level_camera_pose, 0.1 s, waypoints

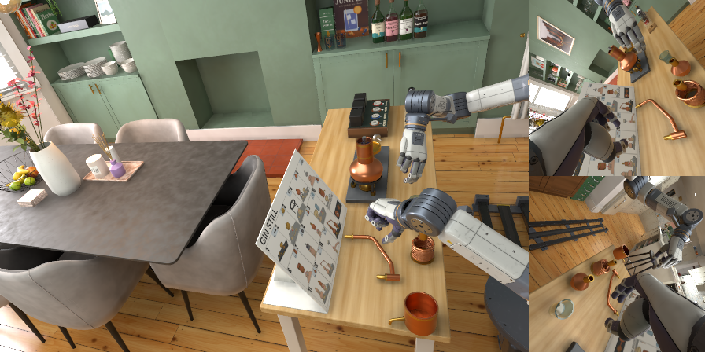R 297 726 895, -34 94 3, -11 0 -99, 36, tips 15 21 124, 23 72 125, 7 73 125, -10 40 66, -21 39 60. L 154 687 635, -33 94 10, 10 14 -99, 14, tips 15 -26 124, 16 -67 126, 6 -44 74, -10 -40 66, -21 -39 59. Base. Camera 899, -13 58 81, 98 21 0
R574681474466594503489500401036t500500500i500500500m500500500r500500500l500500500 L538672409467594510510514401014t500500500i500500500m500500500r500500500l500500500 B500500500

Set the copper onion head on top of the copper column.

R579688466466594503490499401036r500500499l501500500 L539672409467594511509514401015i500499499m499499500
